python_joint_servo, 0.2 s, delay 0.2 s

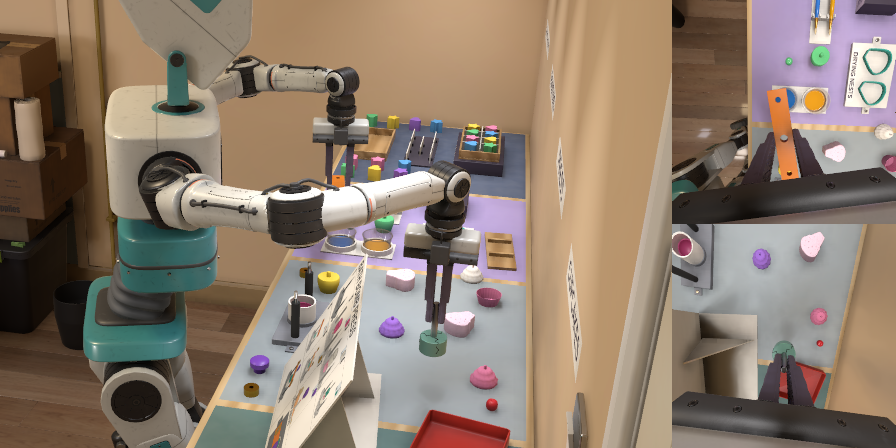R joints 110 54 -109 84 -78 89 -41, 512 -355 193, 0 0 -100, 93 -36 0, 11. L joints 90 56 -80 106 93 -99 -49, 443 271 187, 0 0 -100, 99 -16 0, 32. Torso joints 388. Base. Camera 49 -1791 1049, 17 89 -42, 98 -17 4
right.servo_j([1.927, 0.939, -1.909, 1.470, -1.356, 1.546, -0.710])
right.gripper.move(0.011)
left.servo_j([1.569, 0.977, -1.398, 1.857, 1.618, -1.735, -0.847])
left.gripper.move(0.032)
torso.move(0.388)
base.move(0.000, 0.000, 0.000)

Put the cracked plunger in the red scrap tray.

right.servo_j([1.862, 1.012, -1.897, 1.174, -1.400, 1.561, -1.078])
right.gripper.move(0.000)
left.servo_j([1.570, 0.977, -1.398, 1.857, 1.619, -1.736, -0.847])
left.gripper.move(0.000)
